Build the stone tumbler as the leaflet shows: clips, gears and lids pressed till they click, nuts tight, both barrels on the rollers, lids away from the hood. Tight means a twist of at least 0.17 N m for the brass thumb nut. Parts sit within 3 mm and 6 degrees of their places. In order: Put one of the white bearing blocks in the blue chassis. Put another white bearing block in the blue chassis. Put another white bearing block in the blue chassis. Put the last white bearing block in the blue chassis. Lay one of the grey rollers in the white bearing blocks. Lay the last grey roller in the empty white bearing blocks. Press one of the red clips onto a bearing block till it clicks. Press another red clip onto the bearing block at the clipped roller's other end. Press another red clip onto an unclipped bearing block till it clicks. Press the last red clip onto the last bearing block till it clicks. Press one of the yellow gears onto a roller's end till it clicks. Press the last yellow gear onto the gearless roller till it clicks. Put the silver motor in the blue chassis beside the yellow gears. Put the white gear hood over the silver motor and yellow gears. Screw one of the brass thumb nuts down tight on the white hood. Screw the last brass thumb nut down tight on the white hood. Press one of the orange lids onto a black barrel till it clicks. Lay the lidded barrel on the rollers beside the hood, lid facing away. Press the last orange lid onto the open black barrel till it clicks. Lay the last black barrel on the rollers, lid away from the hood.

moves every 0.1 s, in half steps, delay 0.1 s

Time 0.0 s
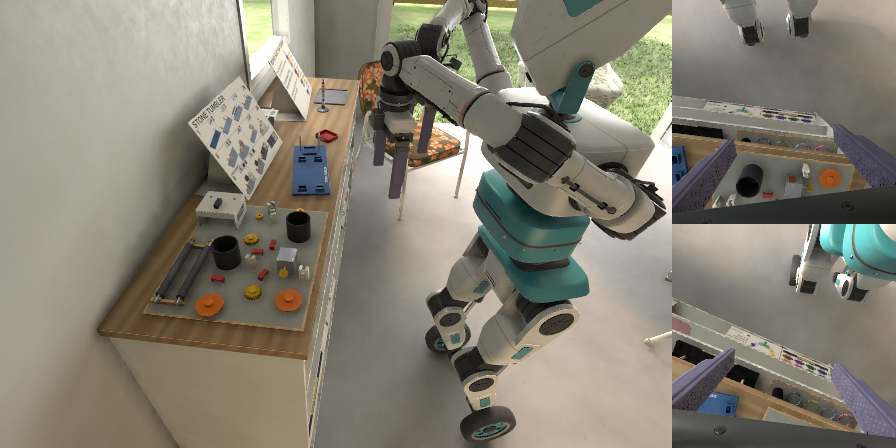C540 R557626493500600500516500401128e595551558 L530620433500600500516500401128e571565371

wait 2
R498498503499502502500
R493494509499504502500
R487492513496506502500e513508513
R484490518492510504500e519510518
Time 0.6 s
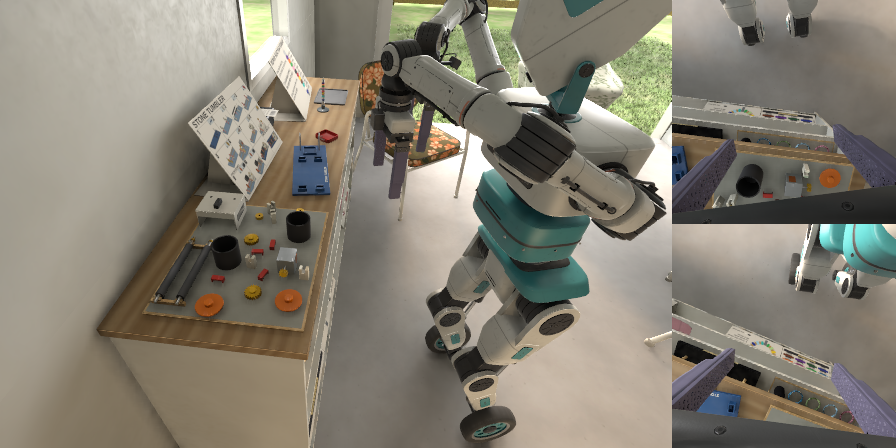C540 R555625495499600498513498401128e596552559 L530620433500600500516500401128e571565371

R480488525492512504500e523514523
R477486530491514505500e526520525
R476484534489518507500e528526529
R475484539488518506500e531530532
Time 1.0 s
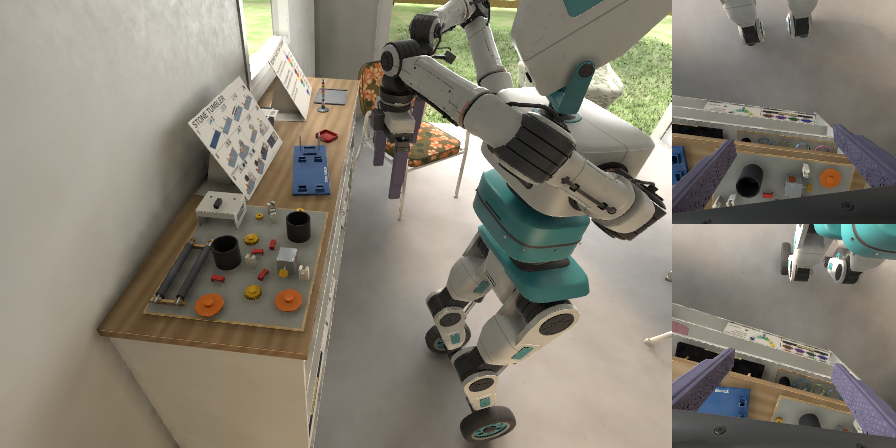C540 R550621501494599490502491400128e602556566 L530620433500600500516500401128e571565371

R474486543486518505500e530536533
R474488546484520505500e529544535
R474492546482518504500e527550536
R474498546482518504500e524554534
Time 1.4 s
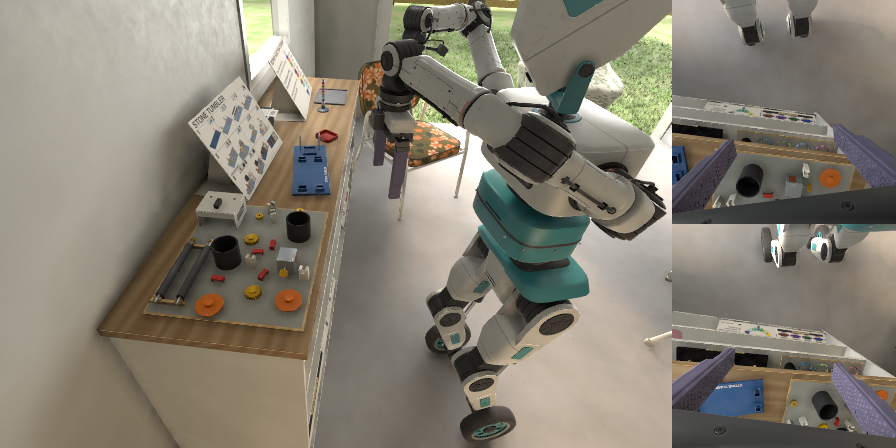C540 R545619511489597478489477403128e608567574 L530620433500600500516500401128e571565371

R476504544480516502500e518560532
R475510539479514501500e512566530
R475518532478512498500
R476524524480508497500e491570521
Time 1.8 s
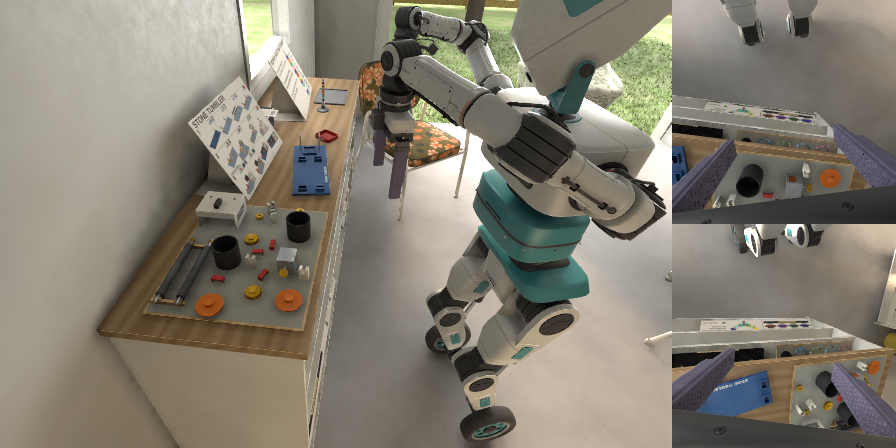C540 R539621519485592464479461410128e611582580 L530620433500600500516500401128e571565371

R475528513480504497500e484574518
R472534501481500495500e470576512
R472538491482496494500e458570505
R470538479485494493500e450560499
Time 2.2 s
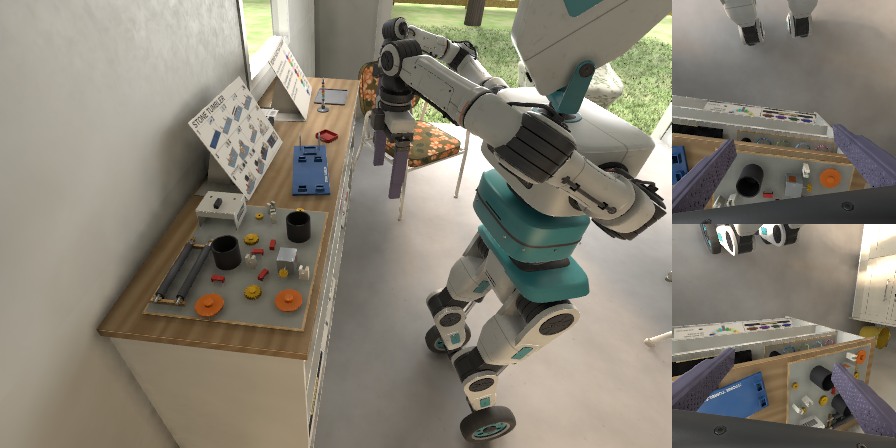C540 R533628520488585449477448418128e605598583 L530620433500600500516500401128e571565371

R469536468489490494500e443556491
R469534458494486495500e434546484 Le501498498
R470532451496484495500e429532480
R469526445501482496500e422522473
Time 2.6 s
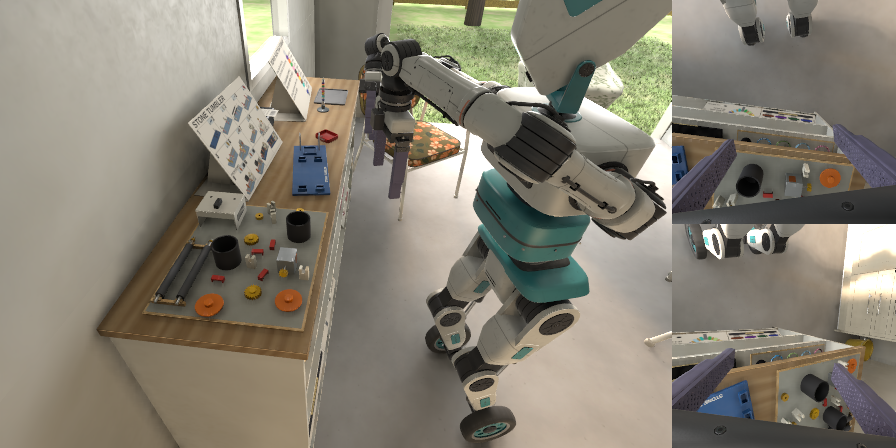C540 R526635512497582443483444419128e591608580 L530620433500600500516500401128e571565371

R472526445507480498500e423508468
R475520448511480499500e432498467
R477514452514482501500e434486464
R476512456517482501500e438474462 Le500498500
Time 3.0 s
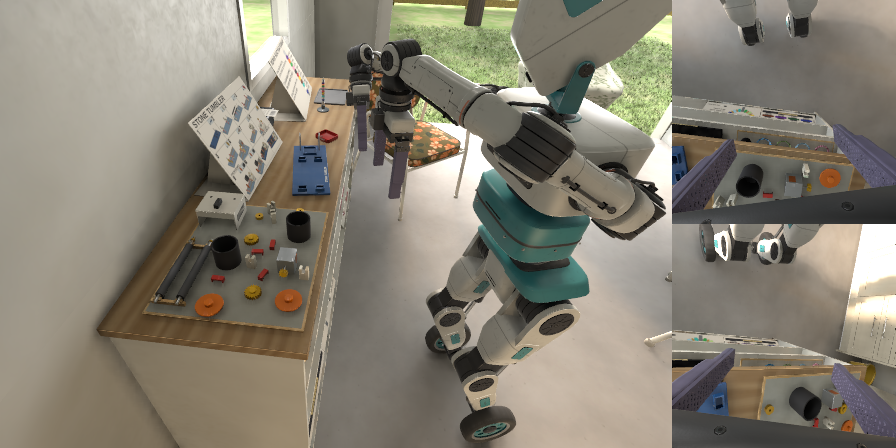C540 R521640500507586450494451413128e575608572 L530620433500600500516500401128e571565371

R475510463520482503500e442466460 Le502500501
R476504472522484504500e449460458
R478500480524488506500e459456461
R478496486524490508500e465456463
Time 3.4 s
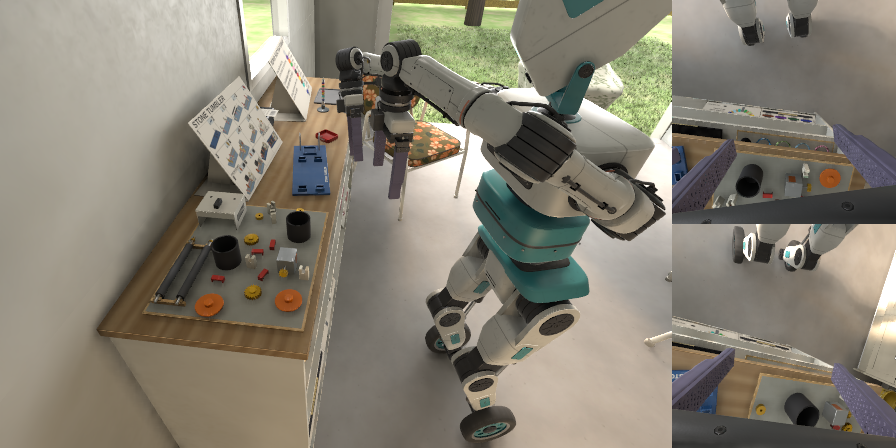C540 R515641493510595469508468406128e563599563 L530620433500600500516500401128e572565372

R478492493524490508500e471458465
R478490498524492508500e477456467
R478488503524494508500e483456469
R479486504521496509500e488460473
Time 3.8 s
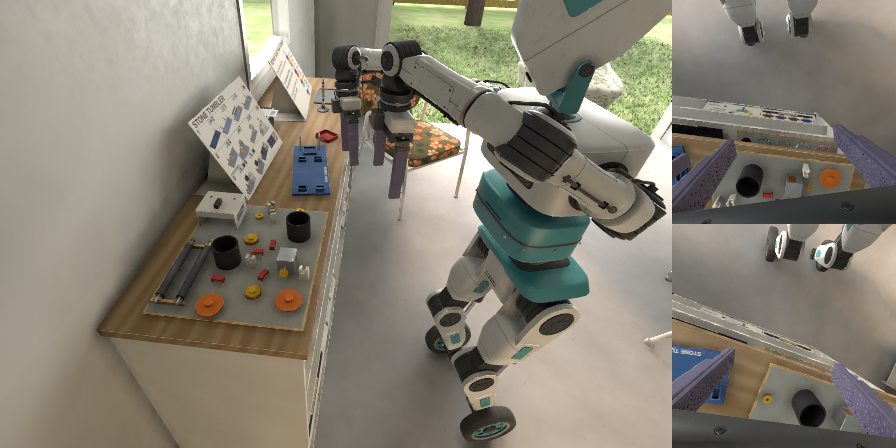C540 R511639493506599485514484402128e558589555 L530620433500600500516500401128e571565371

R482486506518498506500e493464477
R485486509515498507500e496470482
R488488509514498505500e498476486
R491492505509500505500e499480489
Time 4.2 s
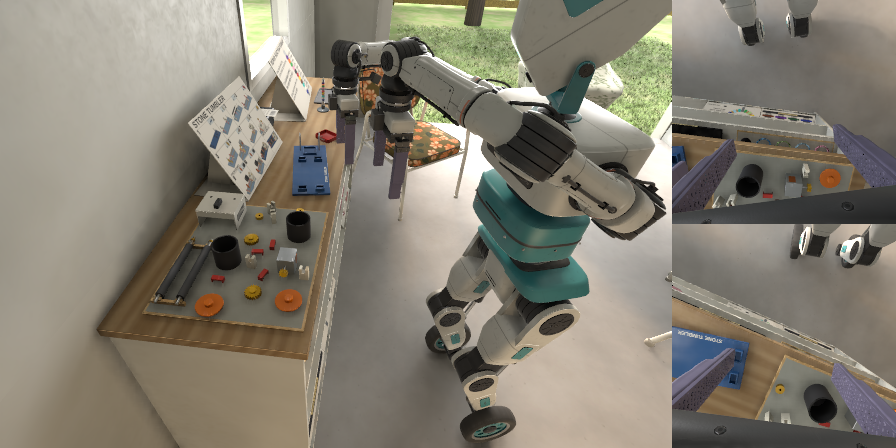C540 R507636494501600497516497401128e557583550 L530620433500600500516500401128e571565371

R495494504506500502500
R498496503
R499498502502500501500
hold
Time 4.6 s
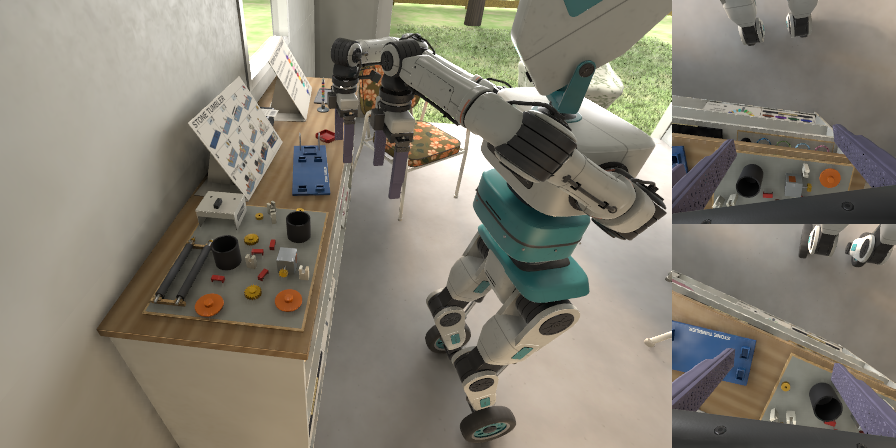C540 R506635495500600500516500401128e556581549 L530620433500600500516500401128e571565371

hold
hold
B505500493
B514500480
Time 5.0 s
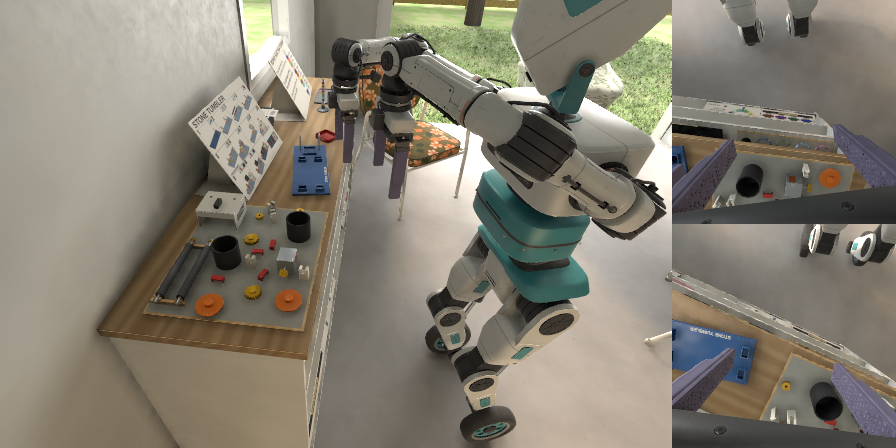C540 R506635496500600500515500401128e556581550 L529620433500600500516500401128e570565372

B525499464
R496504502 L495502504 B535498451
R498504503 B543498440
B547498434
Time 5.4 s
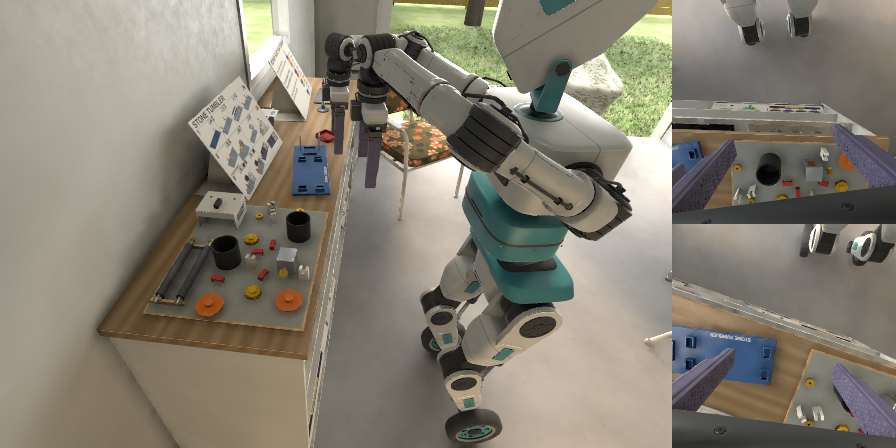C540 R499635516500600500499500400128e557581559 L511620451500600500499500400128e546565381

R500500503 B549497431
B548497431
B545497435
L502500501 B540497443
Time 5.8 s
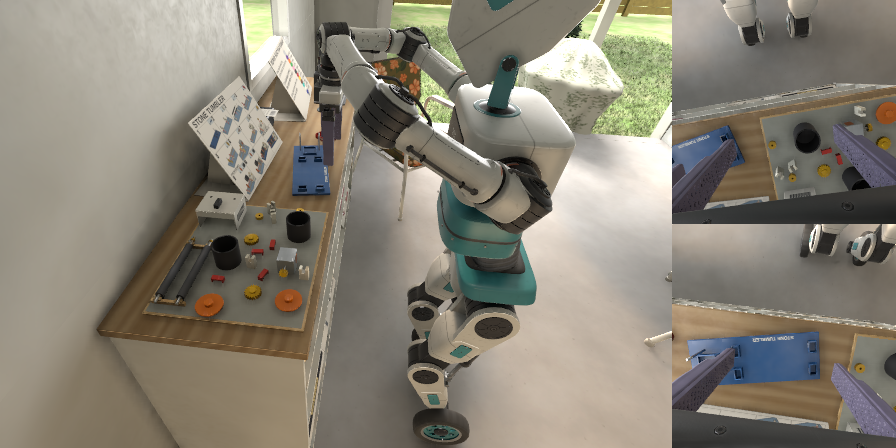C540 R495635539500600500481500402128e561581573 L495620473500600500481500402128e513565401

B532498454
R500500497 B523499467
L502498497 B512500482
R501498496 L502498494 B503500498
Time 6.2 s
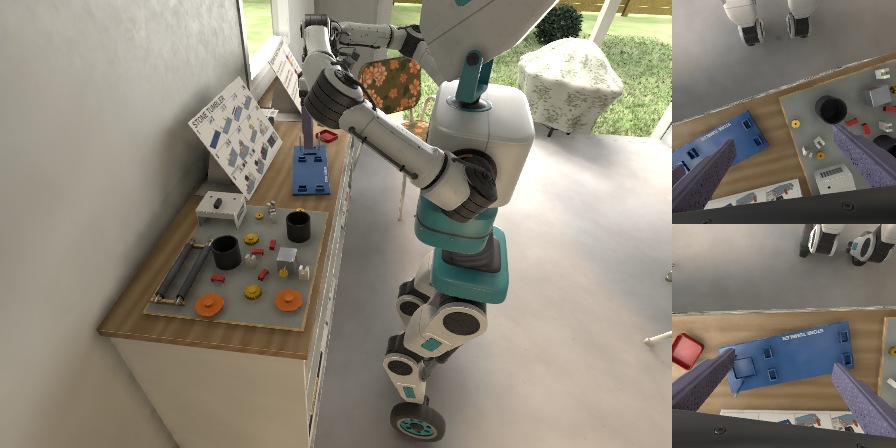C540 R494636553500600500470500405128e564581579 L487621487500600500470500404128e498565414

B500500512
B502500523
R496500499 B505500534
R496502499 L496502499 B507500545
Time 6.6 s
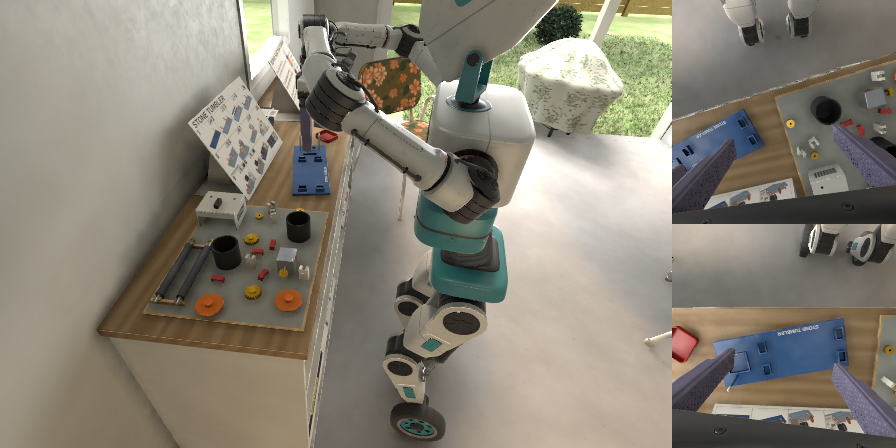C540 R488635546500600500476500403128e555581577 L485620480500600500477500403128e499565407

B508501554
R500500497 L500500497 B508501562
B509501568
B509500573
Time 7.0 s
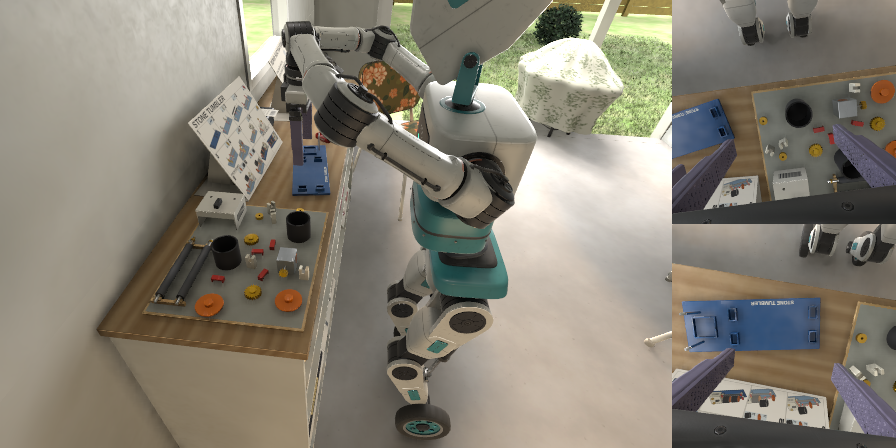C540 R468635526500600500495500400128e529581568 L478620460500600500495500400128e506565391

B510500575
B510501576
B510501576
B509501573
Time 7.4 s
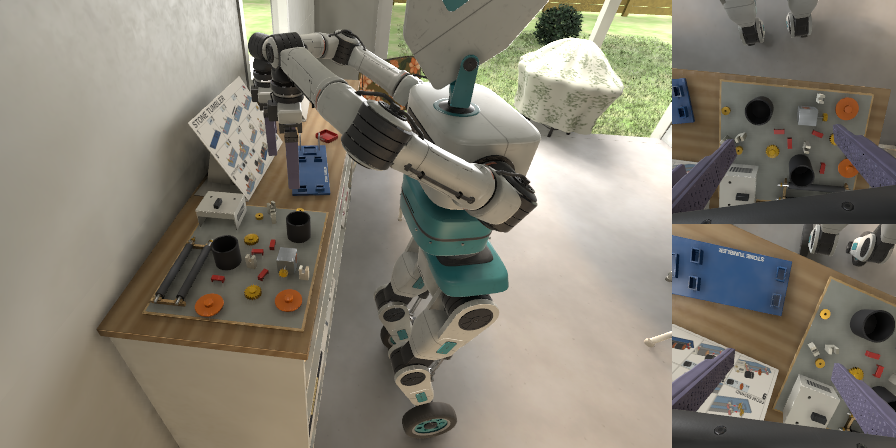C540 R449635492500600500521500402128e499581551 L475620431500600500521500402128e518565373

B509500568
B508500561
B507500554
B506501544
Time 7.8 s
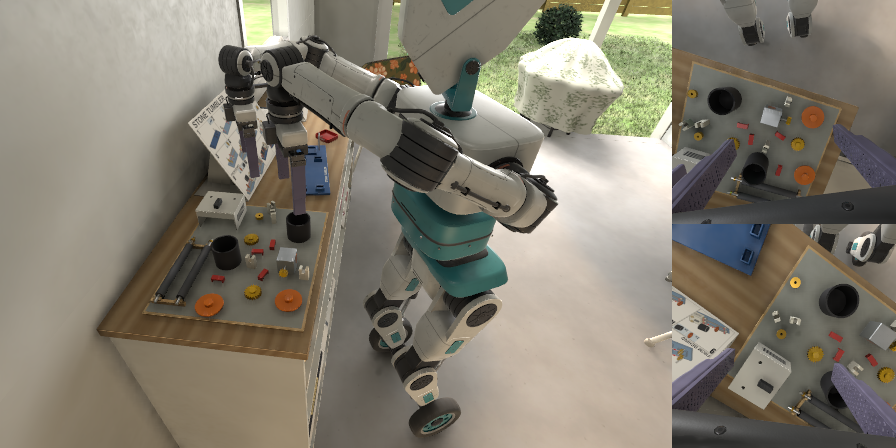C540 R441636468500600500537500407128e478581532 L477620413500600500537500407128e531565361

B504501534
B503500523
R500498503 L500500503 B501500511
R499500504 L499500504
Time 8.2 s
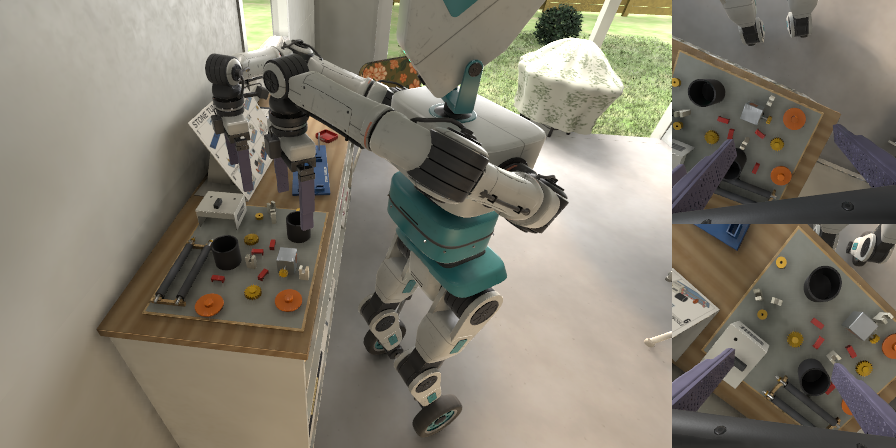C540 R439635457500600500544500410128e471581524 L479620404500600500544500410128e537565357

hold
R502500501
R500500500
hold
hold
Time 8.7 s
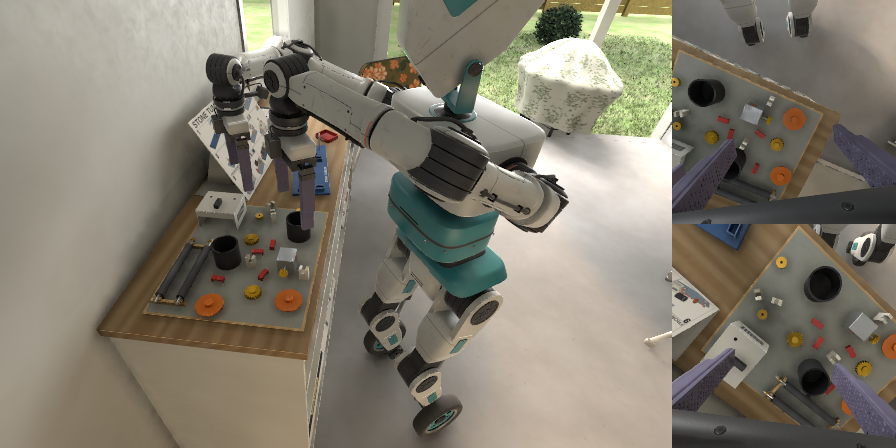C540 R439635458500600500543500410128e472581524 L479620405500600500544500410128e537565358

R504504475500508500488 L516500479500494500495
R509510449500518500467 L534500456500488500485
R515520425500526500500 L552502434500482500500
R517532412500530500460 L560502423500476500486
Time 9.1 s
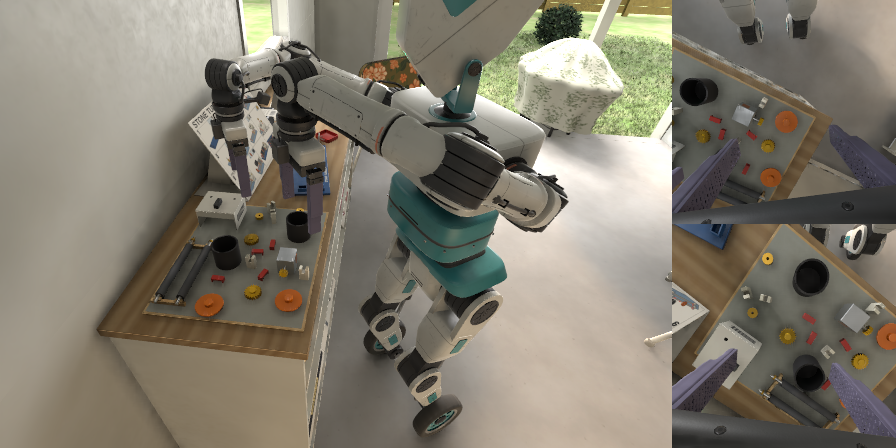C540 R441638448500600500532500405100e470581517 L486621396500600500551500414113e543565349

R516548414500532500474 L565504419500474500500e571500428
R515562423499534502471 L567506418501476498491e577504433
R511576437499534502500 L567506418500476497500e578510439
R509586449497534500476 L567506418500476497490e580516443
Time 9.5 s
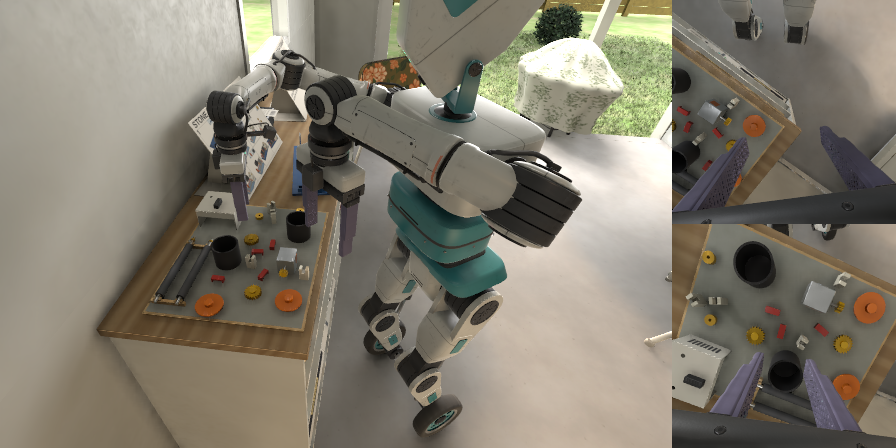C540 R444651431500600501507501400053e467584502 L500622379499600500566501425094e560566333

R507592462497534500500 L565508416500476497500e582522447
R504590475500532500500 L566510415500474497491e582526453
R502574484500526500500 L567514418498474499500e585530459
R502554491499520502500 L567516418498476499490e585536465
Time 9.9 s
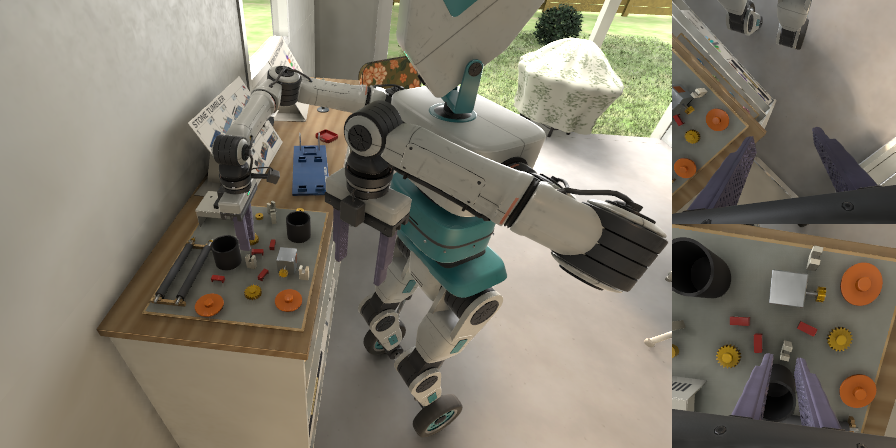C540 R445670425500600501484501401029e465592496 L515624360499600500579501439075e579572323

R500528497497512500500 L565516419498476499500e583540471
L565518419498476499491e581544477
L564524418500476497500e580548481
L564528418500476497490e577548489
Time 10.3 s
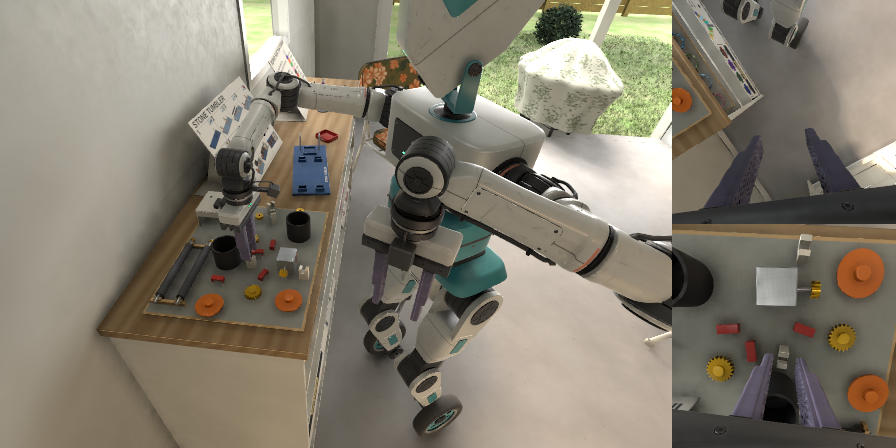C540 R445673425500600500478500402029e465593496 L530629342500600500589501455056e598582317

L561532421498476499500
L560540425498474499491
L557550430498474499500
L550556435498476499495
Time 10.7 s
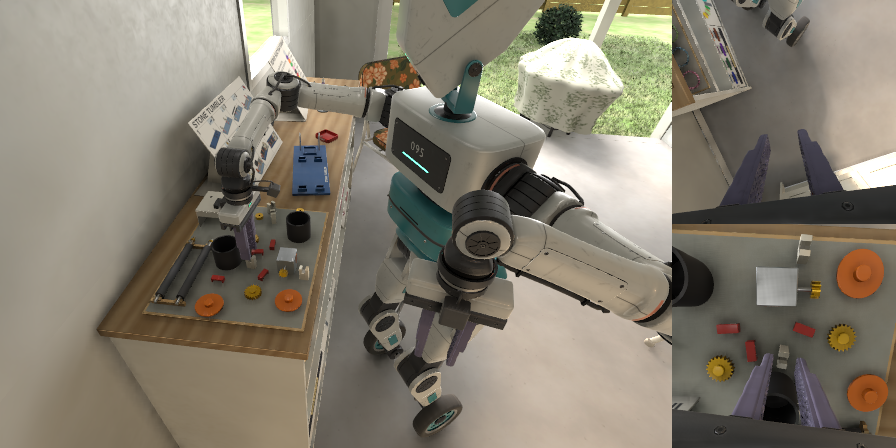C540 R445673425500600500478500402029e465593496 L543637326499600500596501473037e614594317

L539554449498482499500
L527546465498486499500
L513526483498492499500
hold
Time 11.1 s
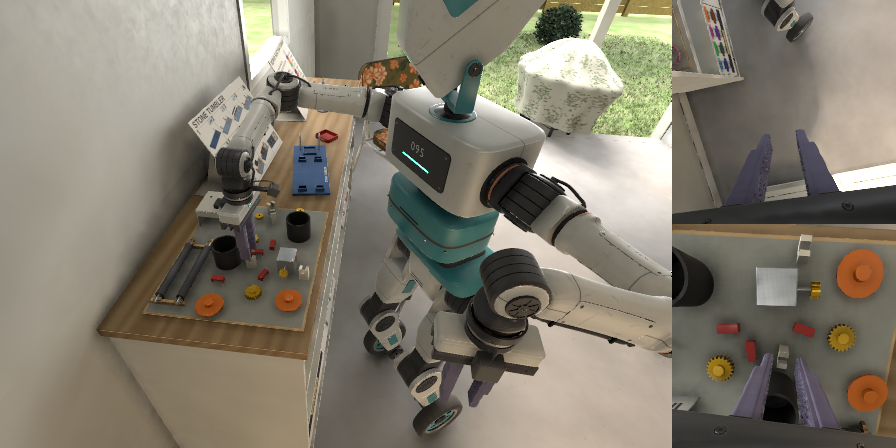C540 R445673424500600500478500402029e465593496 L549647317500600500599500484032e621601319

L500500500
L500500500500500500500
R500502500
R502510501502502501500
R500522503502504501500
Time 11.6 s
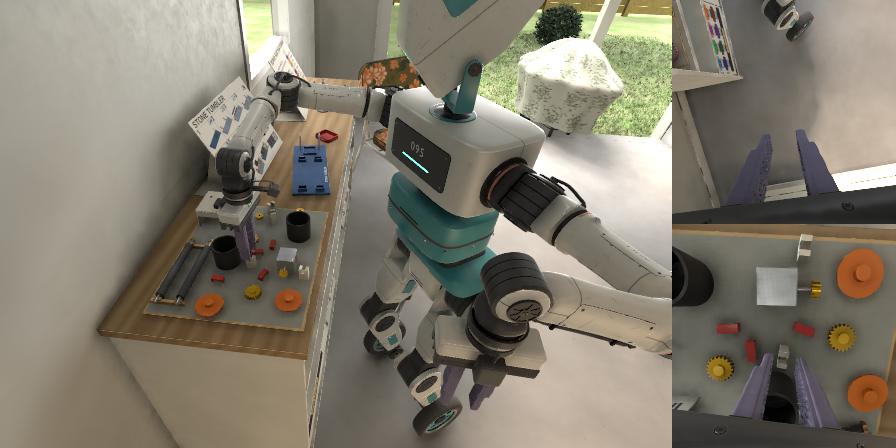C540 R445674425500600500478500402029e465594496 L549647317500600500599500484032e621601319

R500530503500506500500
R500532503
R502528501
R500522500
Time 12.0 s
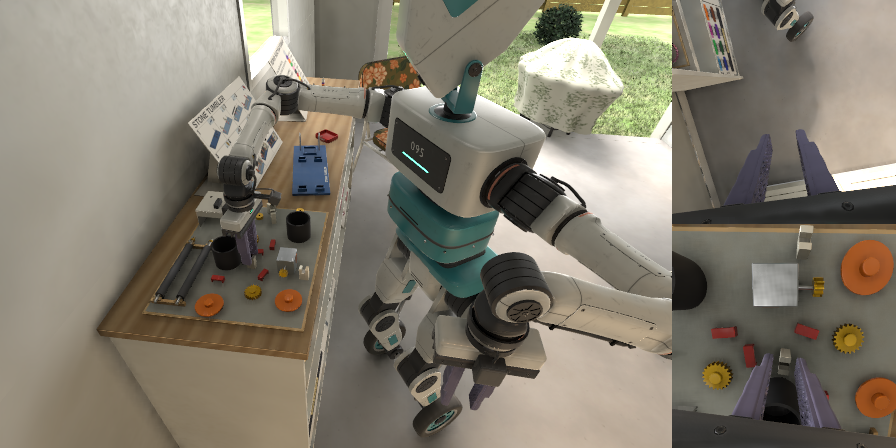C540 R445680425500600500475500403029e465597496 L549647318500600500599500484032e621601319

R500512500
R500504500
hold
R500500500500500500471
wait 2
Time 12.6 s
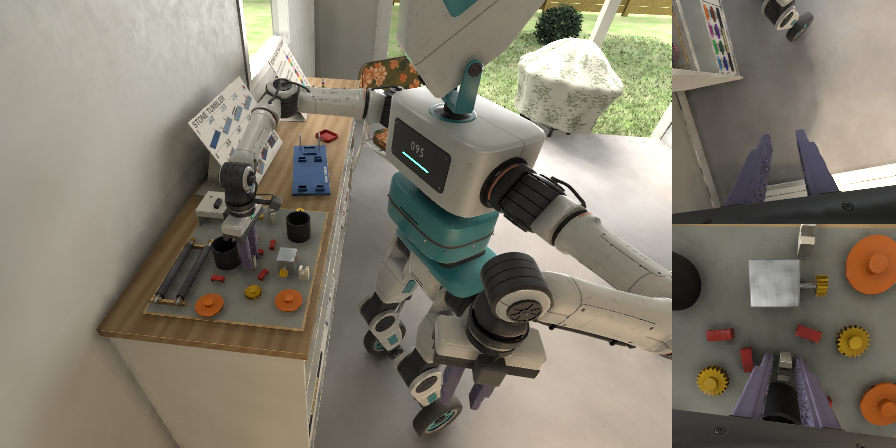C540 R445682425500600500475500403029e464598496 L549647318500600500599500484032e621601319

hold
hold
hold
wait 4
R502484507e501486508
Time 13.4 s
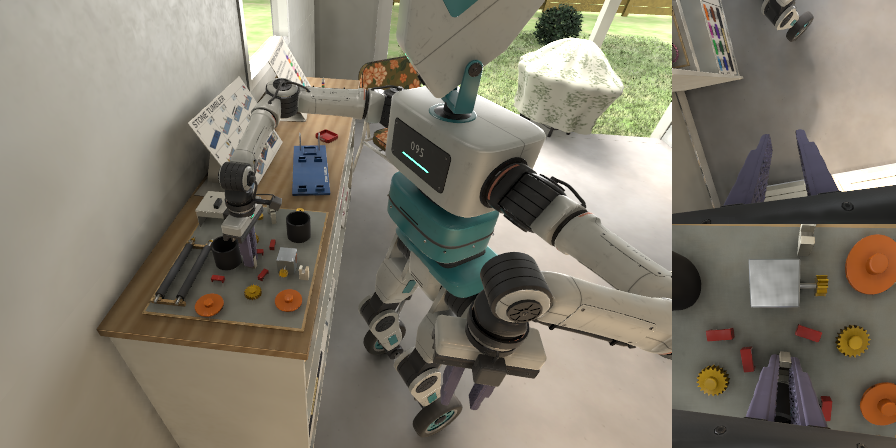C540 R445682425500600500475500403013e464598496 L549647318500600500599500484032e621601319

R507466521500498500500e501476521
R514456544500496500500e503472548
R521458567500494500500e508470572
R526466584501492498500e513478588
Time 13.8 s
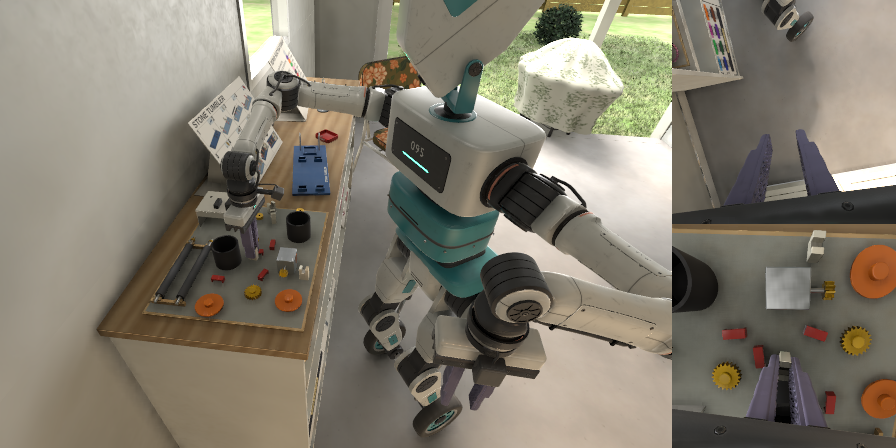C540 R448675432499600500477500403013e465592506 L549647317500600500599500484032e621601319

R530474595501490498500
R531480600501490498500
R533486604501490498500
R533492604501490498500
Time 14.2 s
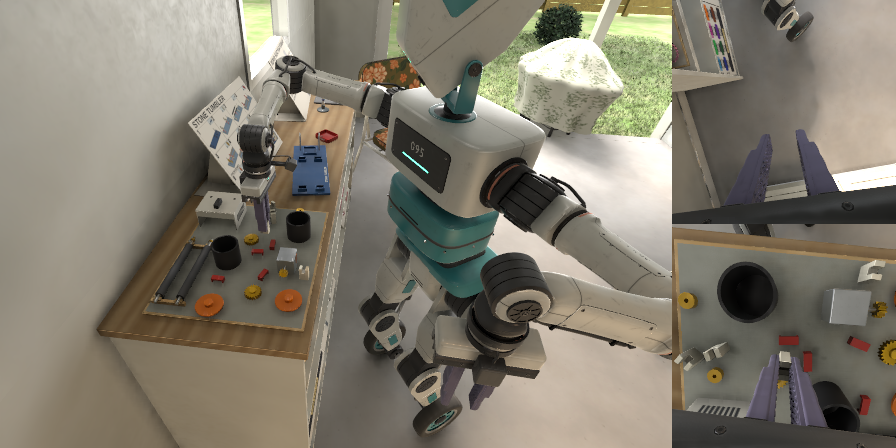C540 R454669453499600499484499401013e471591529 L549647318500600500599500484032e621601319

R533494604501490498500
R533496604502490497500
R533498604504490498500
R531502603503490500500
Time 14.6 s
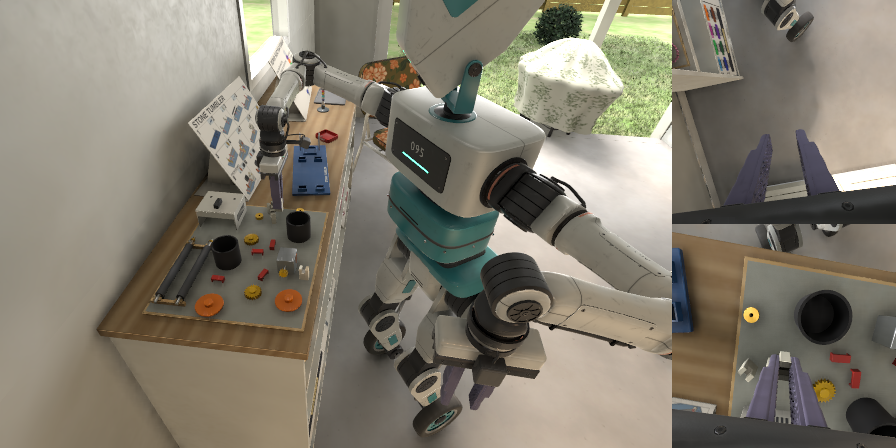C540 R461668475500600499492499400013e483595550 L549647318500600500599500484032e621602319

R533504604501490498500
R533504604501490498500
R531508603503490500500
R529516596503490500500
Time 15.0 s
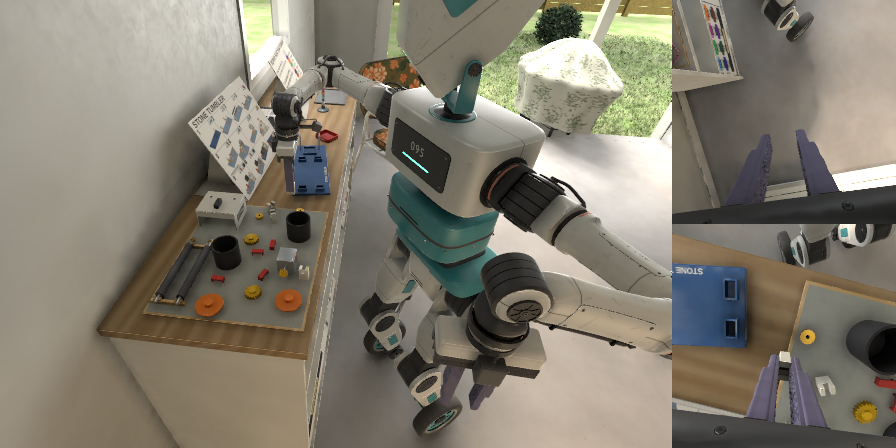C540 R469669500499600499500499400013e504605568 L549647318500600500599500484032e621602319

R526522584503490500500
R519526560503492500500e564534522
R510524536503494500500
R503514515
